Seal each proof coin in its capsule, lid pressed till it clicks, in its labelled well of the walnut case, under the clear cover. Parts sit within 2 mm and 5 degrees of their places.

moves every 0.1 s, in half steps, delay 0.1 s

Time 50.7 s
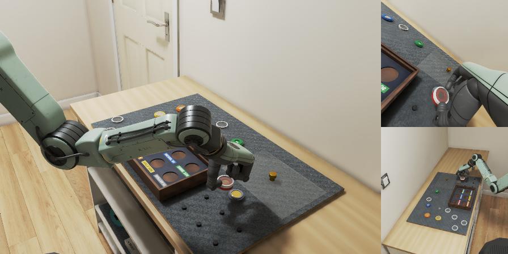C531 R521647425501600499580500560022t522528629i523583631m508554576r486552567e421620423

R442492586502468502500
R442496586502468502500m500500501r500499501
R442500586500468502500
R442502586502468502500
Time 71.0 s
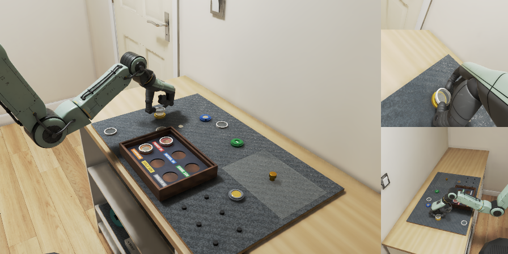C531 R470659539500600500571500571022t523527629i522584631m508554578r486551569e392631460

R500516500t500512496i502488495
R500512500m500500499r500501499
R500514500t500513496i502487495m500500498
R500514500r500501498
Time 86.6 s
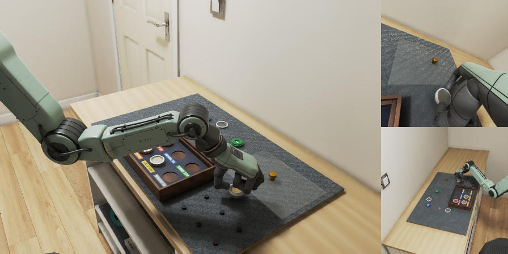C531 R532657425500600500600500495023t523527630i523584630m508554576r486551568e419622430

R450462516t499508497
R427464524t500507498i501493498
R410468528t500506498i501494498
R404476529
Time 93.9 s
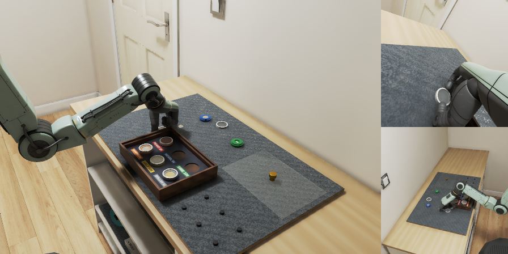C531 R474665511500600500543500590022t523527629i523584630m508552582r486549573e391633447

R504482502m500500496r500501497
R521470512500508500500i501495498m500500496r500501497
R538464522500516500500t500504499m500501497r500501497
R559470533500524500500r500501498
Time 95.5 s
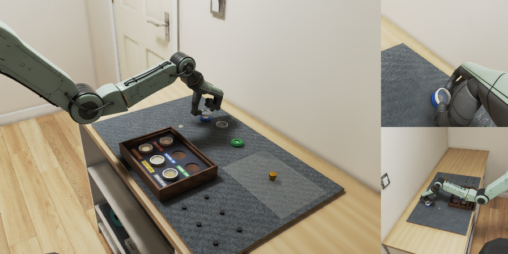C531 R515658534499600500584500554023t523527629i522584631m508554578r486551569e420615469

hold
R500510500t499507498i501493497m500500501r500500501
R500518500t500511496i502489495
R500518500t500512496i502488495m500500499r500500499
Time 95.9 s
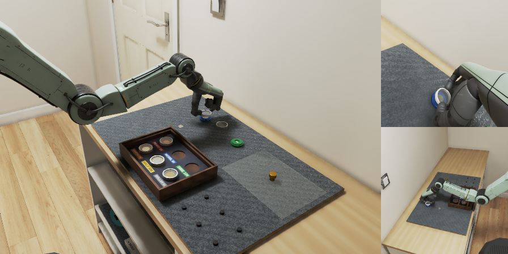C531 R515660534500600501584500554023t522527629i522584631m508554578r486551569e420616468

R500512500t500513496i502487495
R500512500m500500498
R500514500r500501499
R500520500
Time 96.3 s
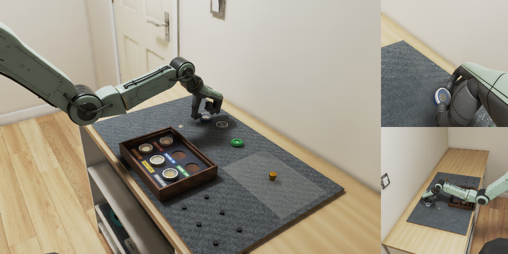C531 R515662534500600501584499554023t522527629i522584631m508554576r486551568e420616468

R500526500
R498530500
R498534500498500502500
hold
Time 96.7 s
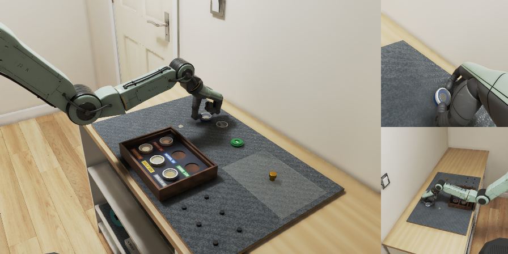C531 R515663534501600501584498554023t522527629i523584630m508554576r486552567e420616468

hold
R498520500
R498510500
R498498500
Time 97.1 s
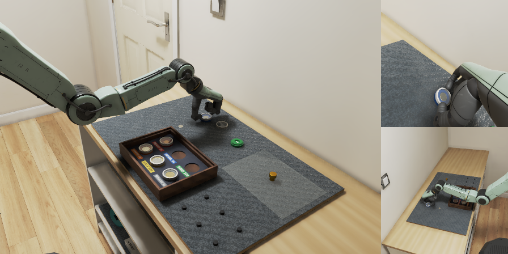C531 R515663534501600501584499554023t522527629i523584630m508554576r486552567e420616468

R498488500
R498478500
R500474500
R500486500
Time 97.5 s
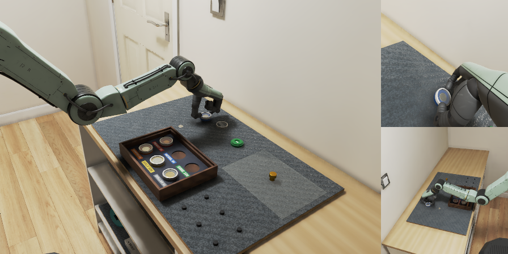C531 R515659534500600500584500554023t522527630i523584630m508554576r486552567e420615469

R500496500
hold
hold
R497494494500502500500t501512496i502489496
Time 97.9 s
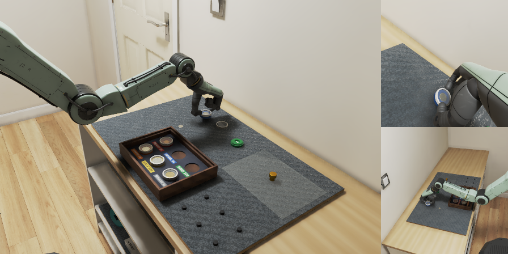C531 R515658534500600500584500554023t522527630i523584630m508554576r486552567e420615469

R496486485500506500500t501510497i502491497
R489480471500512500500t501509497i501492497
R483474454500518500500t501508497i501493497
R475472437500526500500t500507498i501493498
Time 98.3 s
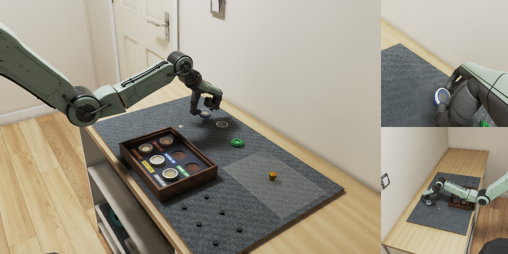C531 R513655529500600501588499548023t522527630i523584631m508554576r486552567e416619466

R472472426500532502500t500506498i501494498
R471474418498534502500
R469478418498534502500
R469482418498534502500t500505498i501495498
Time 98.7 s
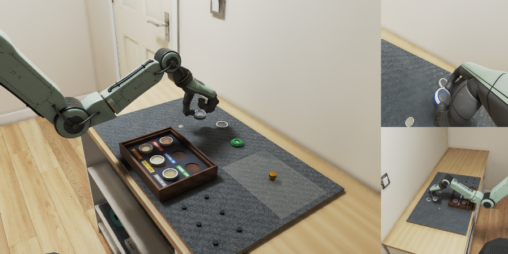C531 R507649512501600501597499525023t523527630i523584631m508554576r486552567e408625459

R469482418498534502500
R469486418498534502500
R469490418498534502500r500499501
R469492418498534502500
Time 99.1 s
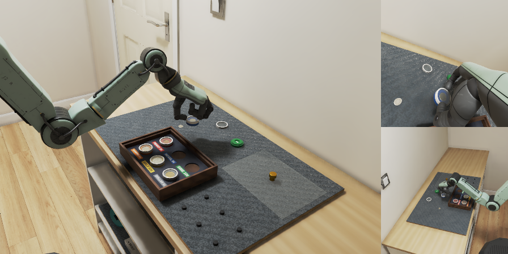C531 R500645494501600501600499499023t523527629i523584631m508554576r486552567e401629453

R471498416498534502500
R471506418498534502500m500500501
R471514422498532502500
R477526437498526502500
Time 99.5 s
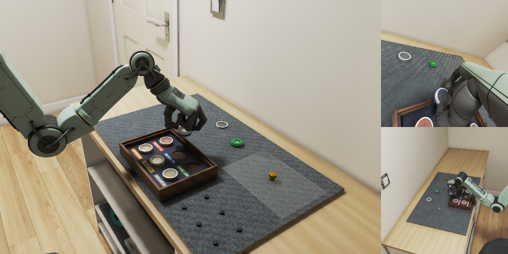C531 R493645476501600501596500474023t523527629i523584631m508554577r486551568e394632448

R483536454498520502500
R491534473498512502500
R497524490
R498512498
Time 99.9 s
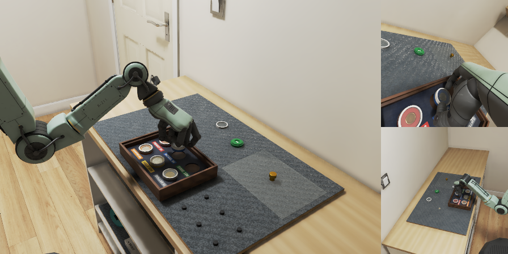C531 R490652467500600500592500462023t523527629i523584631m508554577r486551568e389634445

hold
hold
hold
R502510502
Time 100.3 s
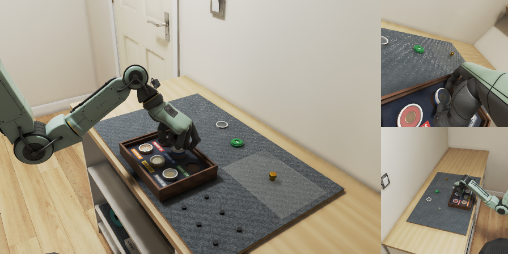C531 R490653467500600500592500462023t523527629i523584631m508554577r486551568e389634445

R502520502
R500522500
R500516500500500498500
R500512500
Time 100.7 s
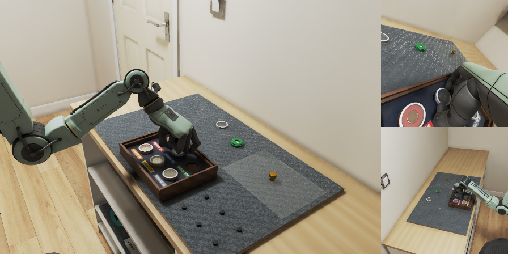C531 R490657467500600500592500462023t523527629i523584631m508554577r486551568e388634444

R500508500
hold
hold
Rt499503499i500496499
R498500500t500501500i500499500
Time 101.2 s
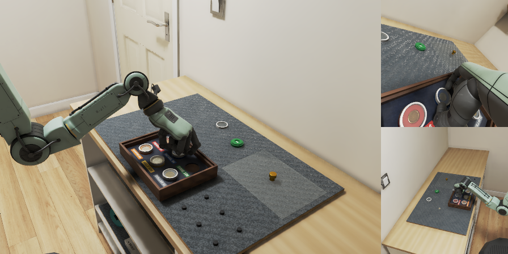C531 R490658467501600500592499462023t522527629i523584630m508554577r486551568e387634444

Rt500499500i500501500
R500500500
Rt500499500i500502500
Rt500498500i500502500m500500501r500500501
R500498500t500499500m500499506r500498506
R500492500m500498509r500497508
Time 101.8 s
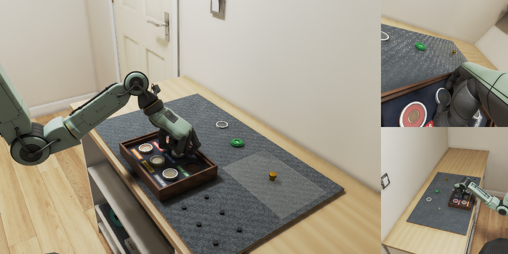C531 R490658467500600500592500462026t522525629i523586630m508554578r486551569e387634444

R500482504m500499509r500498508
R499474522500492498500t500501499m500500506r500500505
R501472544500484498500t500503499i500498500m500501504r500500504
R502476569500478498500t500506499i500495500r500500502
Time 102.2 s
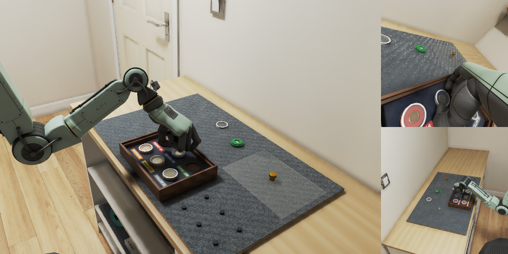C531 R490654470501600500594499466025t522526629i523586630m508552588r486549578e389634446

R502482585500472500500t500505500
R502488593500470500500i500495500
R501492597500468498500t500502500i501495500
R501500597500468498500
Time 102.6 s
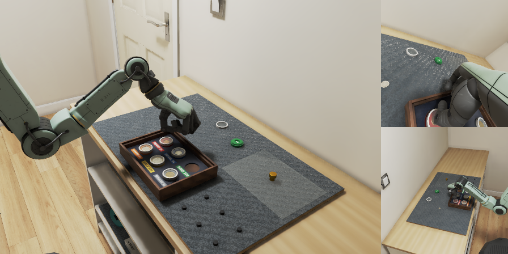C531 R491650490502600500599498486017t522531629i523581630m508553590r486548580e393632452

R501504595502468498500t500502500
R502514593502468498500t500503500i500499500
R502524587502470498500t500503500
R502534569502478498500t500500499i500498499m500500499r500500499
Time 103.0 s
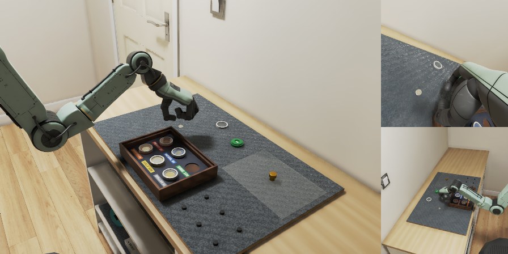C531 R491652511503600500599497511012t523534629i524577630m508553590r486548580e396630458

R501538546502484498500t499500500i500499500m499500500r501500500
R499532524r501500500
R499522506502498498500t500503500i500498500m500500498r500500498
R500512500t501500500i500501500m501500500r499500500
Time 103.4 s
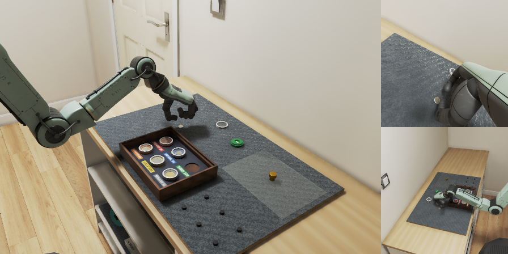C531 R491659520504600500598496521011t522534629i524576630m507553589r487548579e396630458

Rt500501500m500500501
hold
hold
R500508500
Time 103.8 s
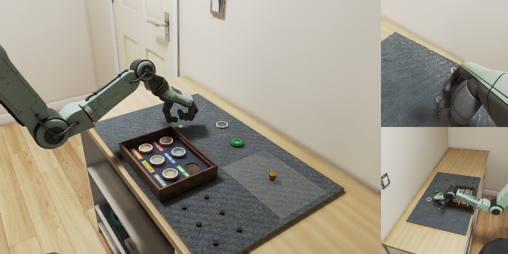C531 R491660520504600501598496521010t522536629i524577630m508553590r486548579e395630458

R500514500
R502516500
R502516500
R500518498
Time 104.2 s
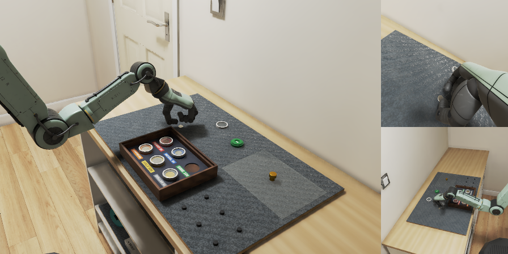C531 R491663520504600501598496521010t522536629i524577630m508553590r486548579e395630458

R500520500t500501500i500499500
R500514500t500504500i500495500
hold
R500504500i500495500
